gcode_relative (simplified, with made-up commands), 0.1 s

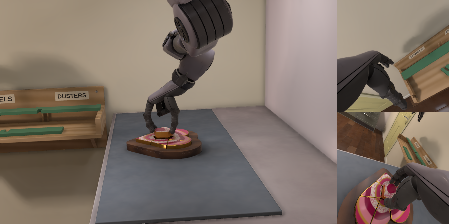R 281 -303 64, 0 0 -100, 50 87 0, 44, tips 16 17 124, 23 75 126, 5 76 125, -12 42 57, -28 39 52. L 592 425 264, 0 0 -100, -100 0 0, 96, tips 15 12 123, 26 -105 124, 5 -106 125, -16 -106 122, -40 -102 103. Camera -958 -253 404, 97 -5 -23, -6 -100 -4

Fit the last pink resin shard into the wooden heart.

T1 G91 G1 X0.0 Y0.0 Z0.0 A0.0 B0.0 C0.0 S28.6
